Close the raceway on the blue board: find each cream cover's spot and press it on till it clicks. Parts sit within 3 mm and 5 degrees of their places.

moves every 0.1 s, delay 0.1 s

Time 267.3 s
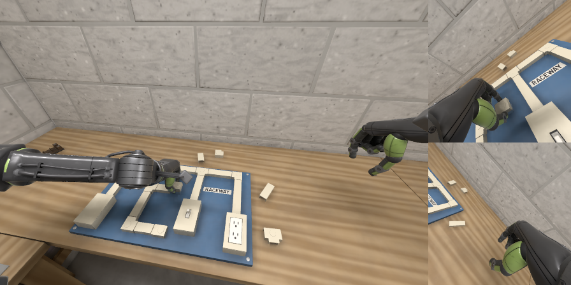C537 R588566320501600500487500599025t515519625i515575625m506543574r490540566l479539559e631541234 L467611338503600506484507402013t515472624i515433625m506455563r490458556l478459551e388547295

L499503499499501499500
L499503499
R500499499 L499504499
L499504499
L500504499
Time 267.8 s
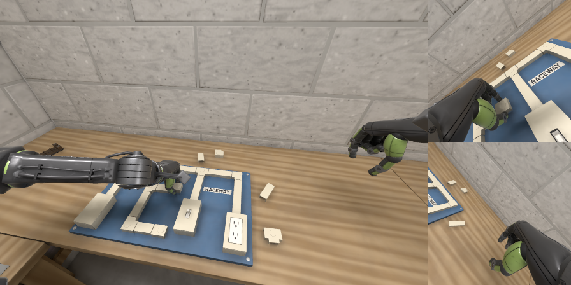C537 R588566320501600500487500599025t515519625i515575625m506543574r490540566l479539559e631541234 L467613338505600505483505402013t515472624i515433625m506455563r490458556l478459551e387549294

L500503499
hold
hold
L499500499
L499502499500500501500t501479494i503520494m500500501r500500501
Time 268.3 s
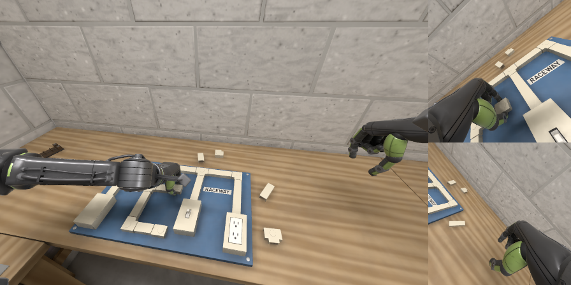C537 R588567320501600500487500599025t515519625i515575625m506543574r490540566l479539559e631541234 L467615338505600505483505402013t515472624i515433625m506455563r490458556l478459551e387549295

L499505499t503468487i505531487l500500501
L500510500500500501500t504465484i506534484r500499500
L500513500t504464484i506535484l500500499
L499515499l500500499
L499518499m500500499
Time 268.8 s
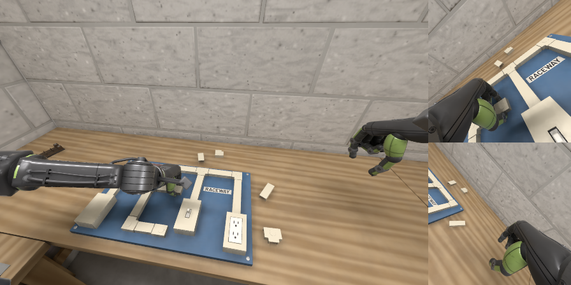C536 R588566320501600501487499599025t515519625i515575625m506543574r490540566l479539559e631541235 L468617339504600506482506402012t514471624i515434625m506455563r490457557l478458551e388551297

hold
L498517500
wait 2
L498509500
L498501500t504472490i505527490e501496500
L499500500t501490498i501510498
